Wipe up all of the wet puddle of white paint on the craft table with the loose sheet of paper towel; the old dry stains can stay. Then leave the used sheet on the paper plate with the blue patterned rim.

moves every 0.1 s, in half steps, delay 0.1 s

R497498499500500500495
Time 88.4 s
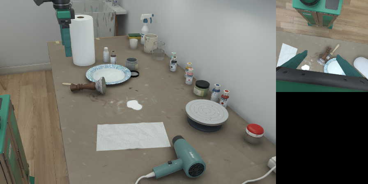C532 R430601496500600500464500593128e355496429

R506502488500494500500
R519508471500484500486
R535516452500476500500
R546522438500468500492
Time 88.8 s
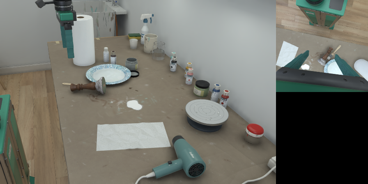C532 R433602492500600500457500590114e355496429

R551524431500462500500
R551524431499462498491
R551526429499464498500
R553528430499462498491
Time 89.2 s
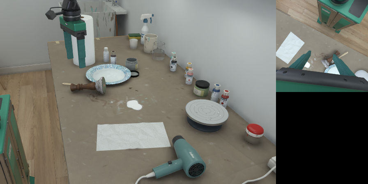C532 R445608477500600500434500575097e358496429

R552530433500462500500
R550532434500462500492
R548534433499462498500
R549534435499464498491
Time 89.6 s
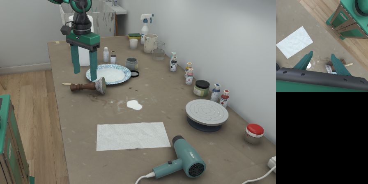C532 R456615462499600500415499553080e365497432

R549538435499464498500
R550542434499462498491
R546544438499462498500
R546548438499462498492
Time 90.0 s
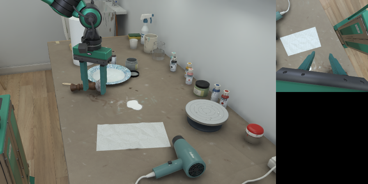C532 R467624448500600500404500527062e376498434

R543550442501462497500
R543554442500462500495
R535550452500468500500
R528544462499472498500
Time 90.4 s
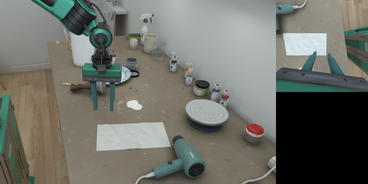C532 R477636435499600500400499499049e390502437

R517526476501482497500
hold
R498498496499500498500
hold
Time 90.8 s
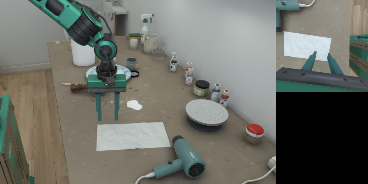C532 R480641431500600501401500488049e397506437

R497498499
R496526497
R497568493
R497584493
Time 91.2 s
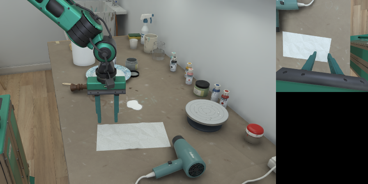C532 R480646431500600500401500488049e398506438

R496574495
R496544497
R497518499500498500500
hold
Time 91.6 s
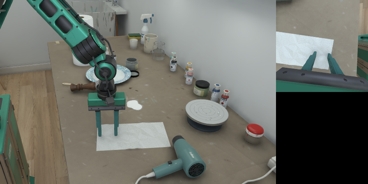C532 R480660430500600500401500488049e408511440

hold
hold
hold
hold
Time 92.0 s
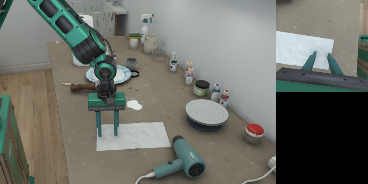C532 R480660430500600500401500488049e409511440

R497496499
hold
R497496499
hold
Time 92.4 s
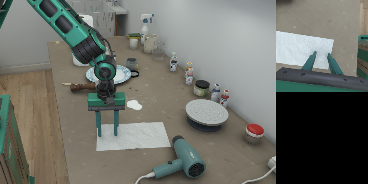C532 R480659430500600500401500488049e408511440

hold
R497498499
R497502499
R497508499
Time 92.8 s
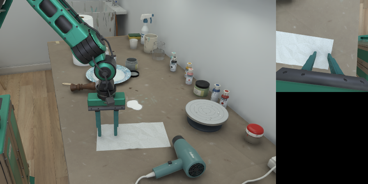C532 R480659430500600500401500488049e408511440

R499510498
R499510498
R497510499
R497508499
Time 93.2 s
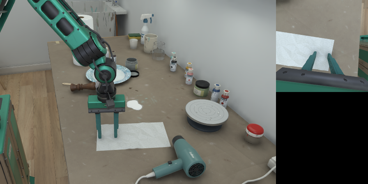C532 R480662430500600500401500488049e410512440

R497498499
hold
hold
hold
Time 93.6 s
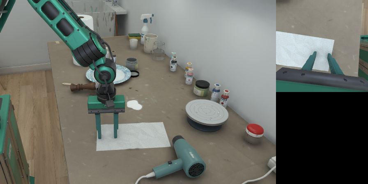C532 R479662430500600500401500488049e410512440

hold
hold
hold
R500500500
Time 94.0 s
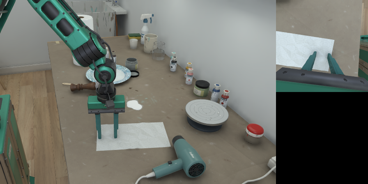C532 R479662430500600500401500488049e410512440

R500502500500500500490
R500502500500500500490
R500502500500500500490
hold
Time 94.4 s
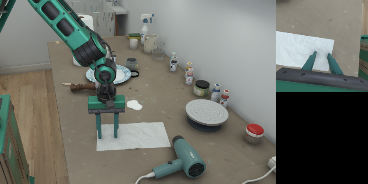C532 R480662430500600500401500488039e410513440

R500502500500500500490
R502502499500500500490
R502502499500500500490
R502502499500500500490
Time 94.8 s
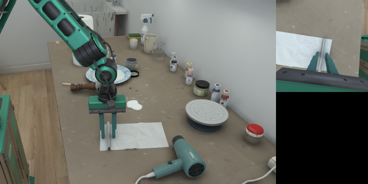C532 R480662430500600500401500488020e411513440

R500502500500500500490
R500502500500500500491
R500502500500500500495
hold
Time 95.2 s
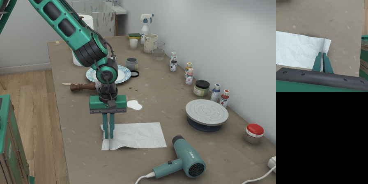C532 R481662430500600500401500488009e411513440

R502502499500500500495
hold
R500502500
hold
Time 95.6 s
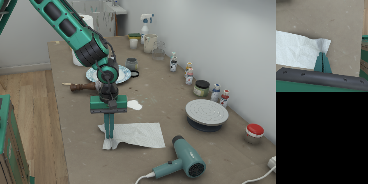C532 R481662430500600500401500488002e412513440

hold
hold
hold
R498484501499500498497
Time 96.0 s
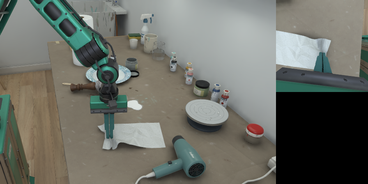C532 R481662430500600500401500488002e412513440

R498462501
R497436499
R497420499
R497410499
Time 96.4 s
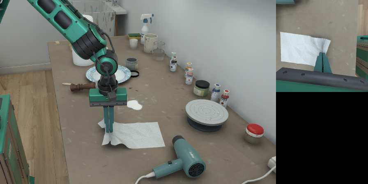C532 R481653430500600499401500488002e406510439

R498410496501502502500
R498408496501510502500
R497412499500518500500
R498412501500528500500
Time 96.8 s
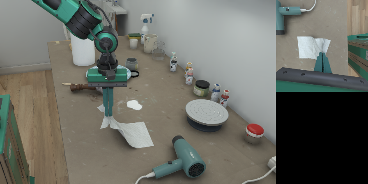C532 R481633430500600500400500493002e394504436

R498410501500536500500
R501412506500538500500
R501412517500538500500
R506420531500536500500
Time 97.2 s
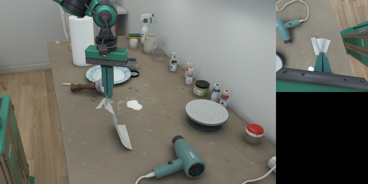C532 R482614431501600500402501519002e385501433

R510428544500536500500
R515442559501538502500
R517456569501538502500
R521472576500536500500
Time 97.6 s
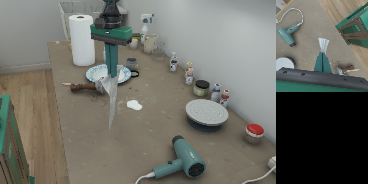C532 R485600442500600500411500546002e382500433

R521482581501536497500
R521494581502538499500
R522498583502538499500
R522502583500538500500
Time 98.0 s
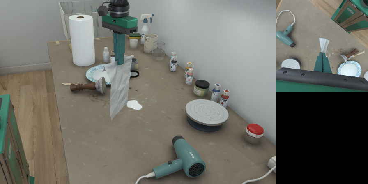C532 R490597460500600500427500569002e387502437

R523500585500538500500
R523502585502538499500
R521502581502536499500
R522500583502538499500
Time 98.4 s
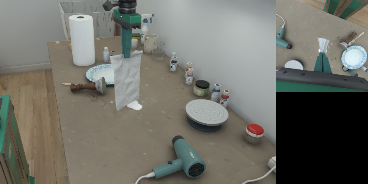C532 R495598478500600500450500586002e396506442

R523502585499538498500
R523500585499538498500
R521500581502536499500
R519502573502534499500
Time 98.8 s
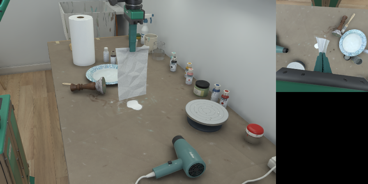C532 R501598497500600499476501597002e405511450

R516502566500528500500
R512500552499522498500
R507500534502516499500
R502498519502510499500
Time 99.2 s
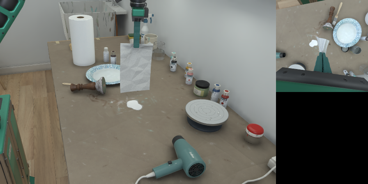C532 R504599510500600499496501600002e412518459

hold
hold
hold
hold
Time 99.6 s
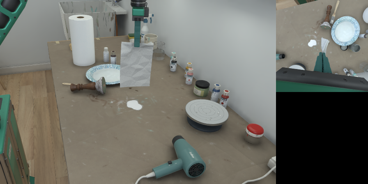C532 R505599511500600500499500600002e413519460

hold
hold
hold
R496498497
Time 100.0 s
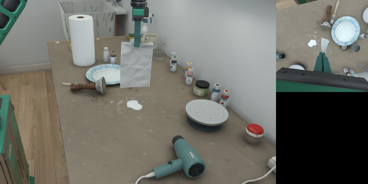C532 R505599511500600500499500600002e413519460

hold
hold
hold
hold
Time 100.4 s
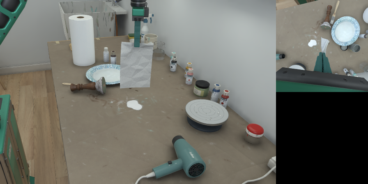C532 R505599511500600500499500600002e413519460

hold
hold
hold
hold
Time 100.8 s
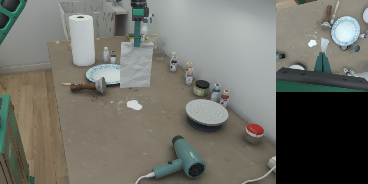C532 R505599511500600500499500600002e413519460

R496516486
R493534472500498500500
R495536461
R495528456
